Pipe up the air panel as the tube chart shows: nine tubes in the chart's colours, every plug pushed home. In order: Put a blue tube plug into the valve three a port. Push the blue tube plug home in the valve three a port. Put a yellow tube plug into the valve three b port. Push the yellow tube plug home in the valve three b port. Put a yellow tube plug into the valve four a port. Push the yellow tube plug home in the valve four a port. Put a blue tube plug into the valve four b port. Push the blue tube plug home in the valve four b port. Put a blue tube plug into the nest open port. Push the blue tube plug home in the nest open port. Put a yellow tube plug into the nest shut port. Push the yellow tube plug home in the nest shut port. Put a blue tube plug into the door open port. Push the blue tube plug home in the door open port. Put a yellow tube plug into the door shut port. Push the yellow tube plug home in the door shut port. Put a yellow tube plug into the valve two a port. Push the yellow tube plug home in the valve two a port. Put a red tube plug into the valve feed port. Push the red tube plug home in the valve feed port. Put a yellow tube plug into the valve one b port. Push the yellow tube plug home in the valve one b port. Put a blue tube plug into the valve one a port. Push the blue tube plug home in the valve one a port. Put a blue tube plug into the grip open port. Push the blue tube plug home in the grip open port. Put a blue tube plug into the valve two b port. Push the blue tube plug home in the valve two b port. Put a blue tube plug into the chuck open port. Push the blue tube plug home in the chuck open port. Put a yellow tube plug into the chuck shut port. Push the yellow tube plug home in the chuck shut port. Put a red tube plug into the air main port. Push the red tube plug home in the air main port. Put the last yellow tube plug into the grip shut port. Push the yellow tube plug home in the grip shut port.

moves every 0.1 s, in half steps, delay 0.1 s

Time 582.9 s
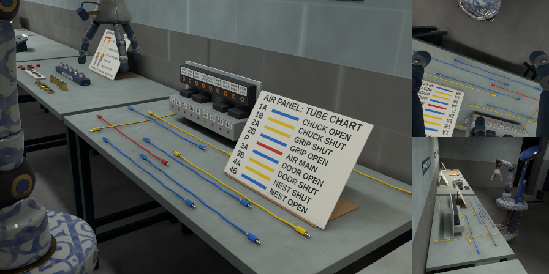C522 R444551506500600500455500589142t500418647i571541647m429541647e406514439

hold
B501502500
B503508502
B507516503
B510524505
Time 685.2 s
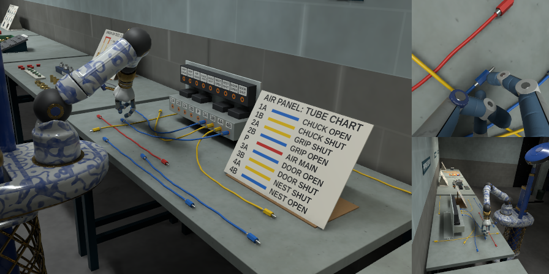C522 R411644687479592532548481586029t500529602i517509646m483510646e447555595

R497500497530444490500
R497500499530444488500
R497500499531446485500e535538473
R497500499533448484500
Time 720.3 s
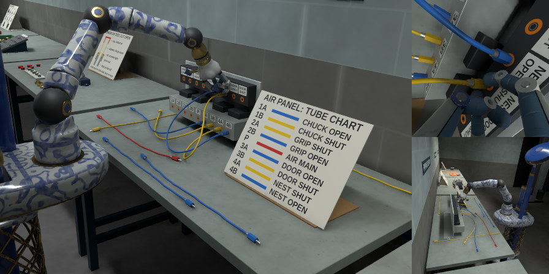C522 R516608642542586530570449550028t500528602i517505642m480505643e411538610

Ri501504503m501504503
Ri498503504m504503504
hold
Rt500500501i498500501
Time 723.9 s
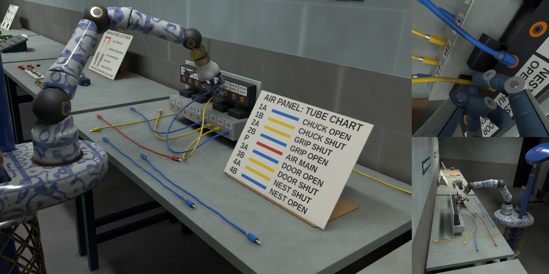C522 R515609641541586529570450550021t500528601i509490640m491490639e411538611

hold
Rt500500501
hold
hold
R517504513
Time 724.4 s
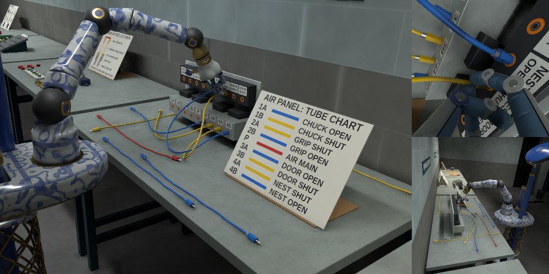C522 R516608642541586529570450551024t500528601i509487638m491487638e412539611

R518502515
hold
R514502510
R514504510
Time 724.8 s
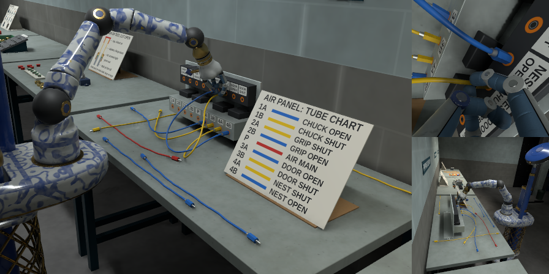C522 R517608642541586529570450551023t500528601i509488638m491488638e413539611

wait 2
R501506502
R489508493
R484508491
R487508492
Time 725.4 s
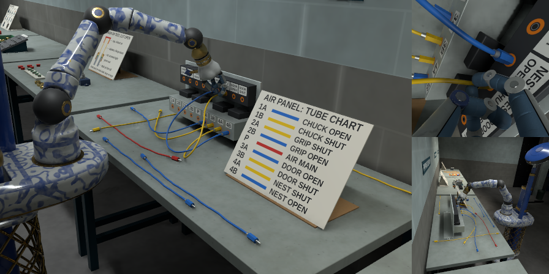C522 R516608642542586530570449550018t500528601i509493641m491493641e411538610

hold
R497504499t500500501
Rt500500499i484498491m516498491
hold
Ri504503500m497503500
Ri509505499m491505499
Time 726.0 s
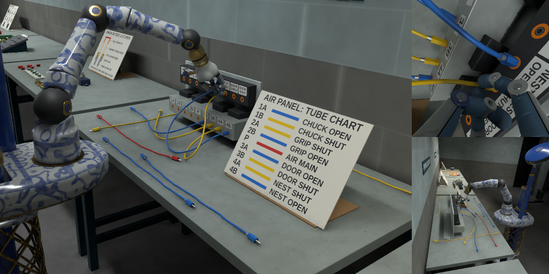C522 R514609640542586530570449550015t500528601i509500643m491500643e409536610

Rt500500501
Ri509505499m491505499
Rt500500502i506505503m493506503
Ri502504504m498504504
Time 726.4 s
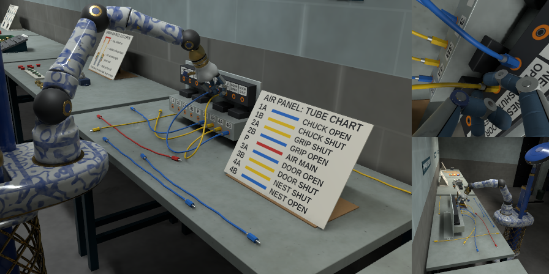C522 R514610641542586530570449550026t500528601i517504642m483504642e409536610

Ri499503504m502503504
Ri497502502m504501502
hold
hold
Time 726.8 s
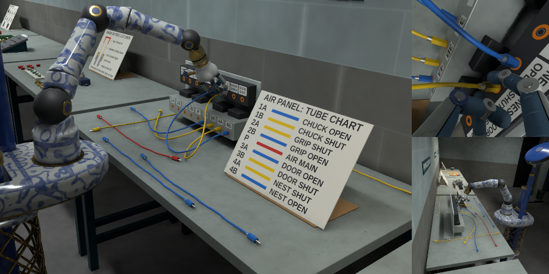C522 R514609640542586530570449550031t500529603i518509646m481509646e409536610

R494484496
R487466492
R464444487499496503500
R439434483495494504500
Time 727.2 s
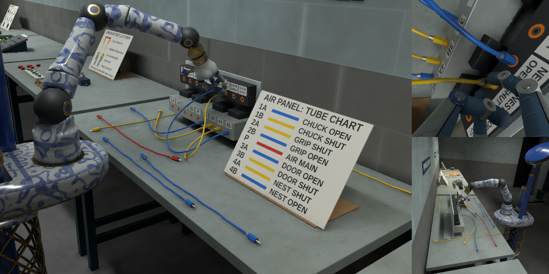C522 R513606640542586530570449550029t500528603i517510646m483509646e408535609

R413442481490488508500
R396460481488480513500e436456450
R388472482486478515500e438458443
R384474483484478516500e439462439
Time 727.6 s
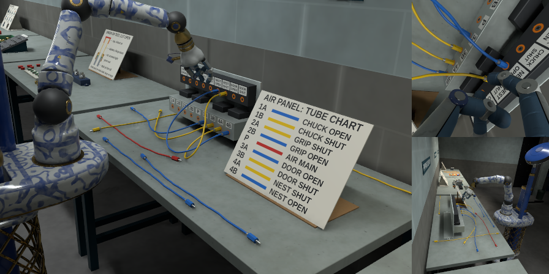C522 R493594636534590528566456561029t500529603i517510646m483509646e392524597

R382474484484478514500e442466436
R386476482486478515500e447472432
R395480484488480515500e454480440
R409482487490484514500e460488457
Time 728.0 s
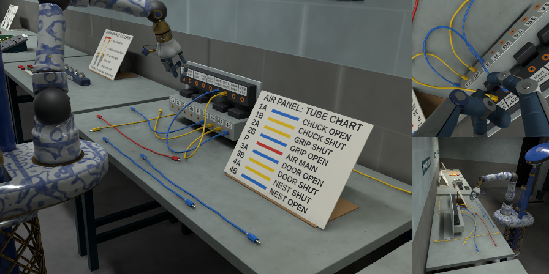C522 R472589632524594525560466573029t500528603i517510646m483509646e383518586

R433486491493488511500
R458492494494492508500
R479496495
hold
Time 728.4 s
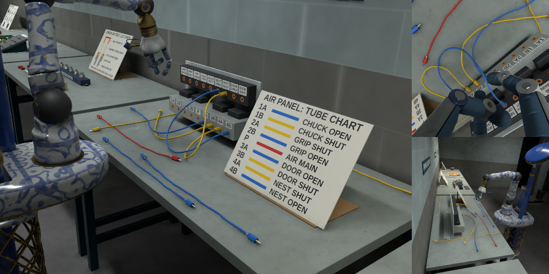C522 R457586630516596522555473579029t500529603i517510646m483509646e376517580

hold
hold
hold
R499498503500498500500
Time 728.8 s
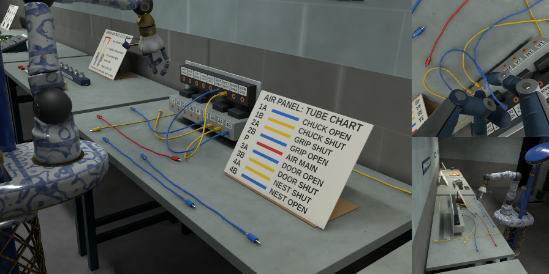C522 R456586629514597521555474580029t500529603i517510646m483509646e375517579

R501492508504496499500
R499482515508494497500
R498474520511490496500e506494475
R497466527513486495500e513490466
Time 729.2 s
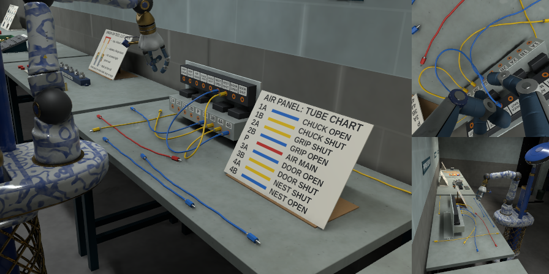C522 R456583632515596525552471581029t500528603i517510646m483509646e375517578

R497458535516484497500e520490461
R499454540520482497500e526490459
R501454544522480497500e536492456
R500456549523476498500e544494457
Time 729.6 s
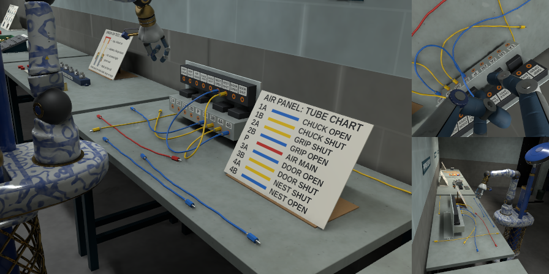C522 R455573641513591540539458582029t500529603i517510646m483509646e381514568

R502460554523476500500e553496465
R504468560524476502500
R506478566522476503500e569504485
R504492573520476504500e574510500
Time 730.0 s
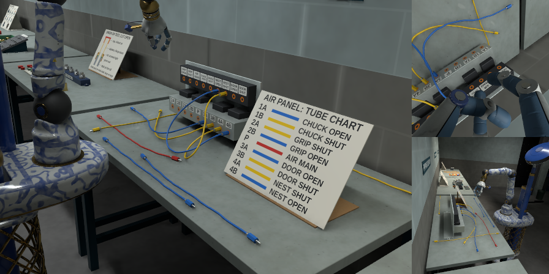C522 R456566653504583556526445580029t500528603i517510646m483509646e394514563

R502510584516474503500e575514516
R497526590514476504500e574520531
R490544599510476505500e568526550
R479558605505476502500e561532566
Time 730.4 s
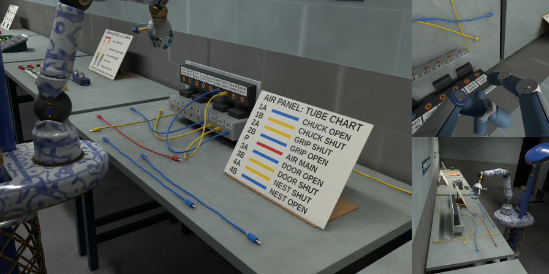C522 R455569669492578562515439578029t500529603i517510646m483509646e407517566

R468572609502476499500e548534577
R456584606499478498500e532538586
R444592602496478495500e517540592
R434596597493476492500e503542594
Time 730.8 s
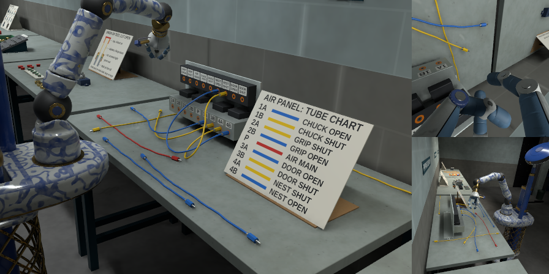C522 R448585691481578560502440580029t500528603i517510646m483509646e418524582

R426596591492476490500e488544593
R420594581494478487500e476542589
R421590570494478487500e468542579
R423582558494480487500e463538570
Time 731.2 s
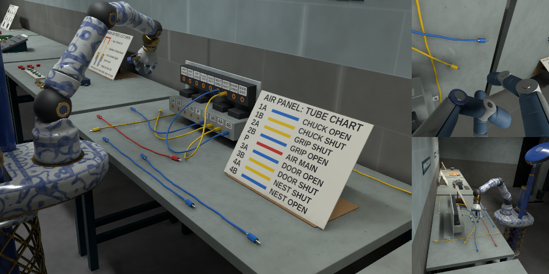C522 R432605709477583551483445582029t500529603i517510646m483509646e416534602

R426572549495482487500e460534561
R433560538495482487500e459530548
R444550528496486489500e464526538
R457538521497490491500e470518529
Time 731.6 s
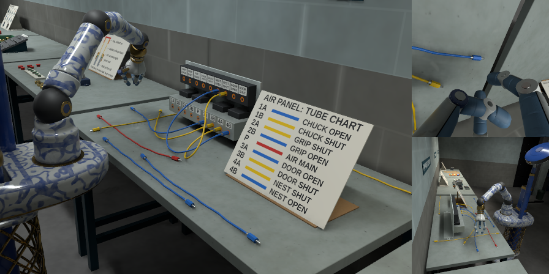C522 R418620718478587544468451581029t500529603i517510646m483509646e409542616

R469526515499492492500e479512518
R484514508e486506509
R494504502
hold
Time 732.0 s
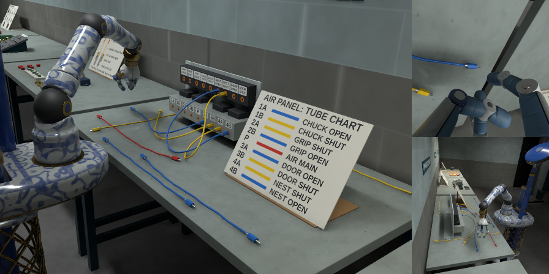C522 R412625721480588542462453580029t500528603i517510646m483509646e404545620

hold
hold
R503510508503498501500
R506526517506494504500
R510552530511490509500
